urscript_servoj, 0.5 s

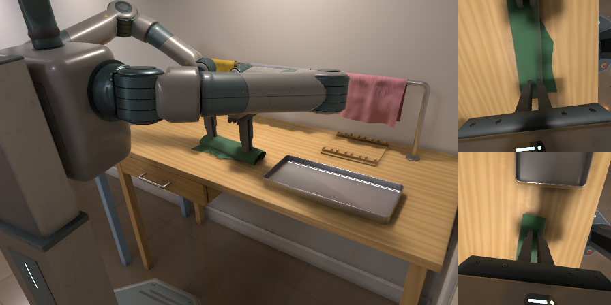R joints 79 51 -90 120 79 -86 -9, 513 -253 851, 1 0 -100, -98 20 -1, 12. L joints 105 -1 -124 92 -73 56 -19, 559 -75 851, 0 0 -100, -98 20 0, 12. Torso joints 682. Base. Camera -428 -751 1419, 75 46 -48, 48 -87 -8
servoj([1.3797, 0.8947, -1.5710, 2.0992, 1.3803, -1.5014, -0.1543]) # right
rq_move(230) # right
servoj([1.8370, -0.0152, -2.1719, 1.6047, -1.2780, 0.9752, -0.3273]) # left
rq_move(231) # left
set_torso([0.682])
set_base([0.000, 0.000, 0.0000])

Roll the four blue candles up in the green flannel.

servoj([1.3803, 0.9063, -1.5848, 2.1818, 1.3758, -1.5092, -0.0833]) # right
rq_move(236) # right
servoj([1.8673, -0.0036, -2.1825, 1.7220, -1.3166, 0.9401, -0.2267]) # left
set_base([0.000, 0.000, -0.0003])
